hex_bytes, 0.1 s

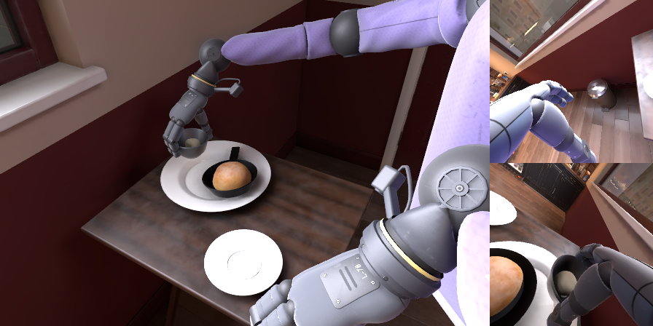R -133 473 682, 0 100 0, -76 0 -65, 80, tips 17 -10 105, 26 86 107, 7 86 107. L 61 354 178, 0 100 0, 97 0 24, 83, tips 17 11 104, 26 -92 107, 7 -92 107. Camera 1364, -1 62 79, 100 2 0

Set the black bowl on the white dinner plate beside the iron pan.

7C87AD8027F98077E0352800800800800800800800800800800800800800800800000800800800800800800800800800
